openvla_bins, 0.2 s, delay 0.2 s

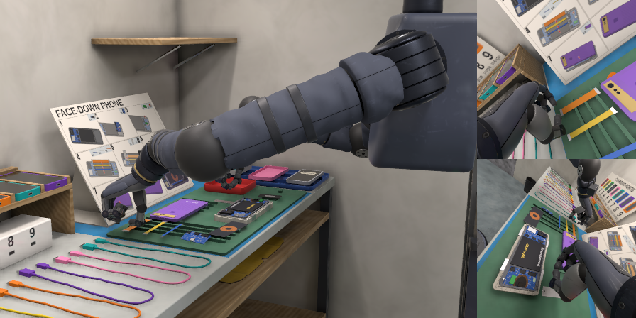R -23 77 1559, -3 99 17, -62 11 -78, 0, tips 18 37 106, 19 52 108, 6 44 66, -10 41 59, -21 41 54. L -249 147 1349, -7 97 23, 91 15 -38, 11, tips 17 -28 106, 17 -65 108, 6 -44 74, -10 -40 66, -21 -39 59. Base. Camera 1291, 0 -98 -20

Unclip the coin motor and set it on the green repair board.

124 140 131 128 116 126 0 128 128 128 128 128 128 128 128 128 128 128 128 128 128 128 128 128 128 128 128 128 29 128 128 128 128 128 128 128 128 128 128 128 128 128 128 128 128 128 128
